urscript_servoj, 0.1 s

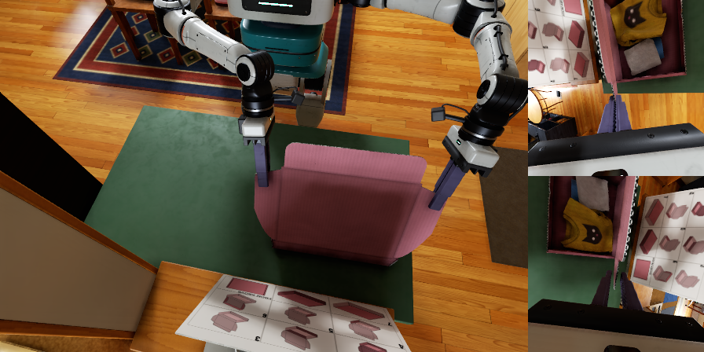R joints 102 -2 -93 57 -99 72 -32, 646 72 252, 48 14 -87, 87 3 49, 21. L joints 103 62 -96 68 97 -68 -84, 630 469 246, 48 -10 -87, -87 -4 -48, 2. Torso joints 329. Base. Camera 986 180 903, -46 -15 -87, -22 97 -5
servoj([1.7731, -0.0364, -1.6217, 0.9947, -1.7337, 1.2560, -0.5580]) # right
rq_move(213) # right
servoj([1.8039, 1.0887, -1.6745, 1.1915, 1.6920, -1.1914, -1.4668]) # left
rq_move(250) # left
set_torso([0.329])
set_base([0.000, 0.000, 0.0000])

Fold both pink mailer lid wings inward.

servoj([1.7726, -0.0372, -1.6214, 0.9901, -1.7331, 1.2554, -0.5620]) # right
rq_move(223) # right
servoj([1.8011, 1.0958, -1.6741, 1.2017, 1.6882, -1.1776, -1.4644]) # left
rq_move(249) # left
set_base([0.000, 0.000, 0.0001])
